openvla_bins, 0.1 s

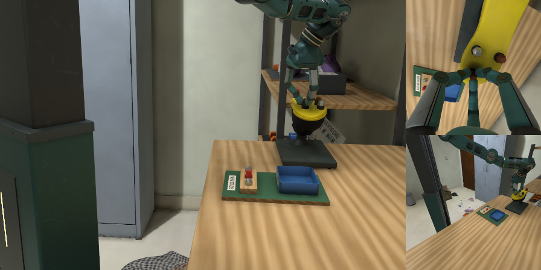R 285 -100 1183, 8 94 32, 95 2 -30, 12, tips 0 -14 152, 12 7 152, -12 7 152. Base. Camera 1207, 1 -97 -25

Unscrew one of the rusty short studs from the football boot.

128 128 128 128 128 128 0 128 124 130 132 131 131 124 130 130 128 128 128
